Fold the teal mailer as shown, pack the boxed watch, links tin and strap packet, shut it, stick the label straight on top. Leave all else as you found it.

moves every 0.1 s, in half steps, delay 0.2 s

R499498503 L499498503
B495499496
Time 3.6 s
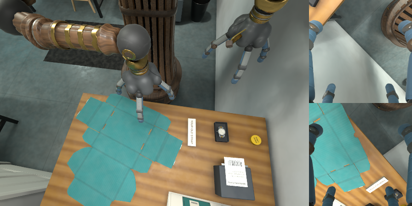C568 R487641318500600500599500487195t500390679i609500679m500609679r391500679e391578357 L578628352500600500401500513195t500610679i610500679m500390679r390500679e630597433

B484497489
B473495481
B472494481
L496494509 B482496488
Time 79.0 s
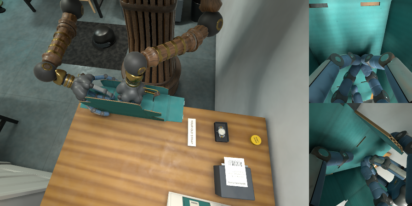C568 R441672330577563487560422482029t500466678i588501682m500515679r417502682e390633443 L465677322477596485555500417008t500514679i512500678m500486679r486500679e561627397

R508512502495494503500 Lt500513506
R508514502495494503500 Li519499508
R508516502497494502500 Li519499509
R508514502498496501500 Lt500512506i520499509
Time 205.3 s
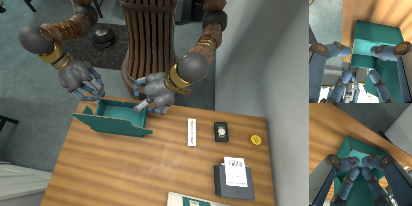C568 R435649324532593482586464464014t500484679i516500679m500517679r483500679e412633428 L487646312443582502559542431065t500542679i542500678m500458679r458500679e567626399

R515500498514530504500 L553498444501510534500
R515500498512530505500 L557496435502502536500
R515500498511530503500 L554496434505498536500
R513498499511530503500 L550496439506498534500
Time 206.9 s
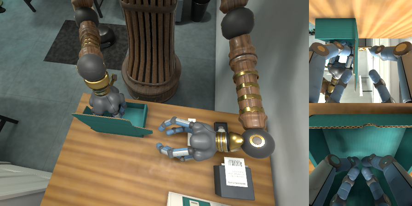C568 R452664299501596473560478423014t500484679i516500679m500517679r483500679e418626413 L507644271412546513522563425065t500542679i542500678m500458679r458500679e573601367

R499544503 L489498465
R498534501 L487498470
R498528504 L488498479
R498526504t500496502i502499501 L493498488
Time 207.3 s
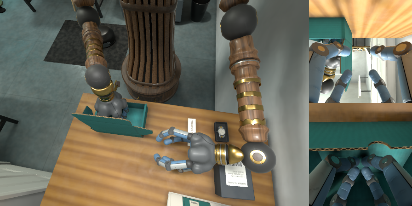C568 R452676299501596473560478423014t500484679i516500679m500517679r483500679e419628416 L505644263412546513522562425065t500542679i542500678m500458679r458500679e567591357

Rt500494503
Rt500492504i505496502
Rt500491505i506496503 L499498503
Rt500490505i507496503
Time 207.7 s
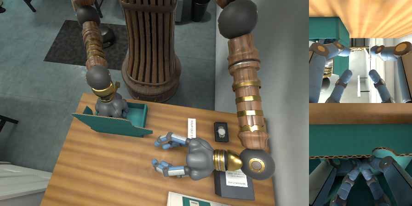C568 R452677300501596472560477423009t500489676i513503677m500517679r483500679e419628417 L503644259412546512522562425065t500542679i542500678m500458679r458500679e562585351

R501520502t500489506i507495503
Rt500488506i508495504
Rt500487507
Rt500487508i509495505 L498498504
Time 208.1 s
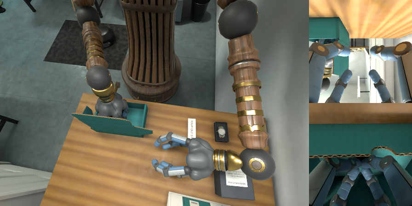C568 R452677299501596473560478423010t500487676i514501677m500517679r483500679e419628416 L503644259412546512522562425065t500542679i542500678m500458679r458500679e563585352

Rt500486508 L496496505
Rt500486508i510496505 L495496503
Rt500485508
Rt500484508i510497505
Ri510497505
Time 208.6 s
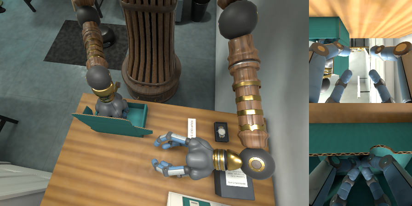C568 R452677299501596472560477423011t500487677i515499678m500517679r483500679e419628416 L503644259412546512523562425065t500542679i542500678m500458679r458500679e563586352

Rt500483507i510498505 L490500506
Rt500482507i511498505 L469502514
Rt500482508 L451502519502502499500
Rt500482508i511499505 L445504520
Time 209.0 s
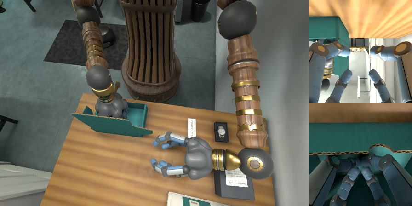C568 R452677299501596472560477423012t500486678i515498678m500517679r483500679e419628416 L502644260412546512523562425065t500542679i542500678m500458679r458500679e563586353

Rt500482508i511500505 L451504524
Rt500481508 L468504537e514542536
Ri512501506 L487500549e527550547
L500498556e527552551
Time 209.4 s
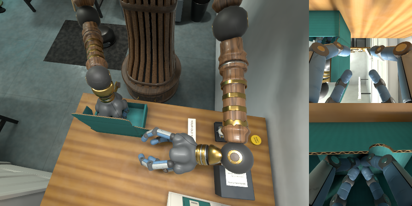C568 R452677299501596472560477423012t500485677i515498678m500517679r483500679e419628416 L491645265413547513522563425065t500542679i542500678m500458679r458500679e561593357

Ri513502506 L498498557e520546551
L489500557
Ri513503506 L476500551m501499501
Ri514503506 L460500542m502498501
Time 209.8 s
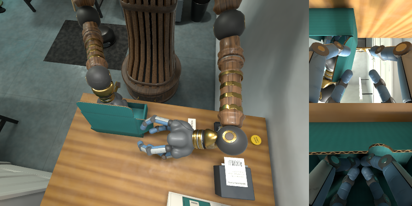C568 R452677299501596472560477424012t500485678i515498678m500517679r483500679e419628416 L490645276413547513523562425063t500542679i542500678m499459678r458500679e568605369

R499526505500500500500i514504506 L448500530m502495502
Rt500480508 L439502522m501491503
Rt500481508i514504506 L440506516m500485506
L458508511m500479509
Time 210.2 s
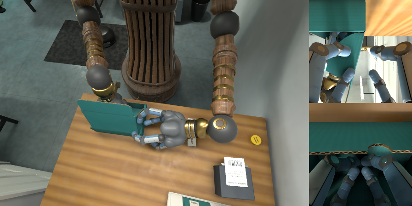C568 R452677299501596472560477424014t500484678i517500679m500517679r483500679e419628416 L484644283412546513522563425052t500542679i542500678m501471673r458500679e567612376

R503530505t500484507 Lm499475510
Ri510499504 Lm498477508
Rt500484507i509498504 Lm497487503
Rt500485507i509497504 Lm497493502
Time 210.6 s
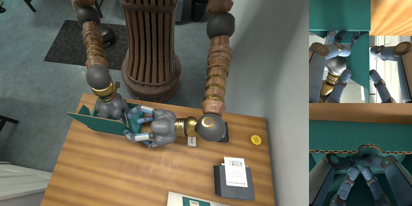C568 R452676299501596472560477424015t500483678i519504680m500517679r483500679e419628416 L477645285412546514521563425068t500542679i542500678m502454680r458500679e564613377

Ri508496504 Lm497499500
Ri508495503 L499500498m498502499
Rt500486507i507494503 L499502498m498505499
L499502498m498507498
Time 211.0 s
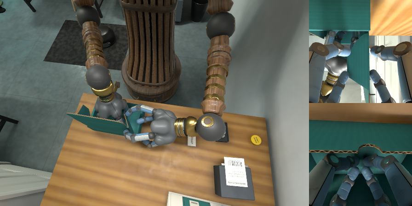C568 R452676299501596472560477423015t500483678i519504680m500517679r483500679e419628416 L478645285413547513522563425076t500542679i542500678m500446682r458500679e564613377

Rt500486507i506493503 L499500498m499508498
Rt500486507i506493503 Lm499508498
Rt500487506i505492502 Lt500498500m499507498r501500500
L497500499t500493500i494500501m500510499r506500501
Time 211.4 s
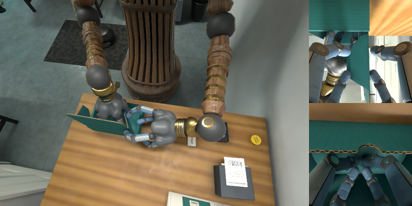C568 R452676299501596472560477423014t500483679i519503680m500517679r483500679e419628416 L478645285413547513522563425069t500542679i542500678m500454680r458500679e564613376

Ri504492502 L494500497t500488500i489500501m500513499r512500500
Rt500488506i504492502 L490500494t500488500i488500500m500513500r500500499
Ri503492502 L489500493t500487500i487500500m500513500r497500499
L489500493t500487499i487500499m499513499
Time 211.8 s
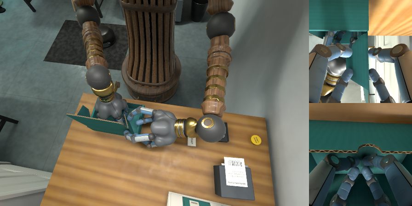C568 R452676299500596472560478423014t500483679i519501680m500517679r483500679e419628416 L477645284412546513522563425050t500533679i536500680m501463679r463501680e564612376

Ri503493502 L487500494t500489499i487500499m499514499
Rt500489505 L487500494t500498498i497500498m499504498r504500499
Ri503494501 L484500496t500496497i496500497m499505496r509500498
Ri503495501 Li499500497
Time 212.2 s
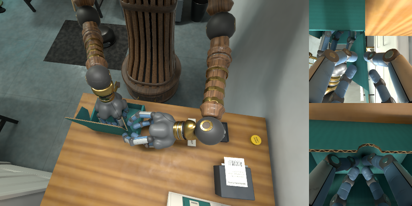C568 R452676299500596472560478423014t500483679i518499680m500517679r483500679e419628416 L476645282413547513522563425026t500523680i521500679m502477680r458500679e563611374

hold
Ri503496501 Lm498502499
Rt500489505
Lt500497498
Rt500489505i502497501
